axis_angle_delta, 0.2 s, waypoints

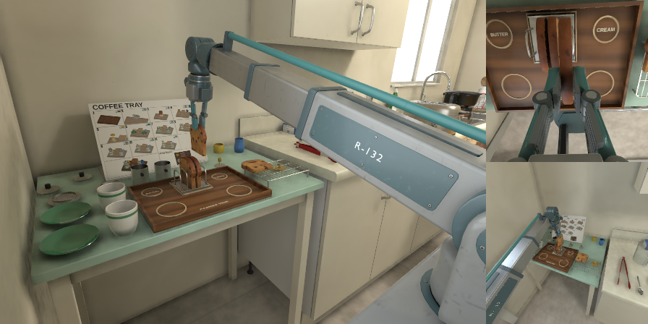R 821 37 222, 15 0 -99, -1 -100 0, 12. Base. Camera 20 427 398, 77 -55 -33, -58 -82 1

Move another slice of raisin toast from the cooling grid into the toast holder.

position: 0.0 -0.2 -0.9; rotation: 0.99 -0.15 0.00 1.4; gripper: 1.0
base: 0.0 0.0 0.0
